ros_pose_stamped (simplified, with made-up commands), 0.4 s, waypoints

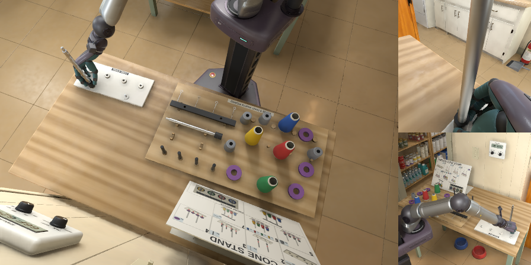R 656 -304 44, 34 36 -87, 71 -70 -1, 18, tips 15 31 124, 21 65 126, 3 64 125, -12 59 121, -27 60 109. Base. Camera 764 361 871, -27 -20 -94, -65 76 2
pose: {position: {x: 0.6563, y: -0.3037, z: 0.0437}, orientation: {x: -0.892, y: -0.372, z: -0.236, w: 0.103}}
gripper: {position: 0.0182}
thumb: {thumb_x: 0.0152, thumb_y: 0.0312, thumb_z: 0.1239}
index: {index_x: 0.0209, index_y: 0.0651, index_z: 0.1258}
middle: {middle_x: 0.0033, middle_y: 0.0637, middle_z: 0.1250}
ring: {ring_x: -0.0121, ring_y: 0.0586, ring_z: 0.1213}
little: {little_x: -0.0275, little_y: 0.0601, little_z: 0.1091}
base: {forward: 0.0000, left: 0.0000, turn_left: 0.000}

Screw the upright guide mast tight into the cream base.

pose: {position: {x: 0.6565, y: -0.3034, z: 0.0429}, orientation: {x: -0.946, y: -0.197, z: -0.250, w: 0.054}}
gripper: {position: 0.0042}
thumb: {thumb_x: 0.0181, thumb_y: 0.0522, thumb_z: 0.1164}
index: {index_x: 0.0200, index_y: 0.0505, index_z: 0.1213}
middle: {middle_x: 0.0047, middle_y: 0.0558, middle_z: 0.1223}
little: {little_x: -0.0275, little_y: 0.0600, little_z: 0.1091}
base: {forward: 0.0000, left: 0.0001, turn_left: 0.000}
